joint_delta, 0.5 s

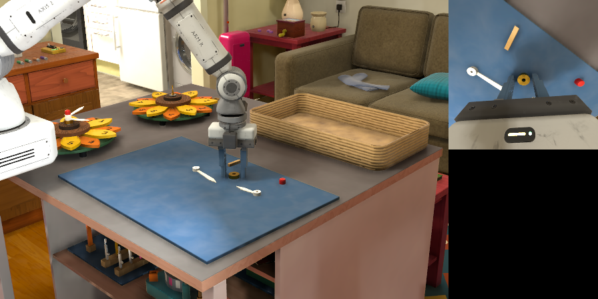R joints 47 52 95 0 33 -79, 447 -420 22, 0 0 -100, 53 -85 0, 38. Torso joints 546. Base. Camera -577 -1378 625, 67 65 -36, 69 -73 -2

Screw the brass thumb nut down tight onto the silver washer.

R500501499500500500462
